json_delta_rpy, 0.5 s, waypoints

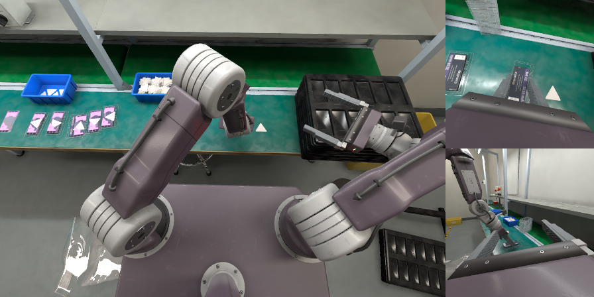R 376 -264 228, 54 84 -7, 82 -50 27, 110. L 464 -41 31, 57 -4 -82, -8 -100 0, 41. Camera 3 -1 755, 43 1 -90, 2 -100 0

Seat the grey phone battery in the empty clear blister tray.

{"right": {"position": {"x": -0.2, "y": 0.0, "z": 0.1}, "rotation": {"roll": 0.0, "pitch": -0.1, "yaw": 0.0}}, "left": {"position": {"x": 4.9, "y": -0.9, "z": -0.4}, "rotation": {"roll": -0.1, "pitch": -0.1, "yaw": -0.1}, "grip": 0.28}}
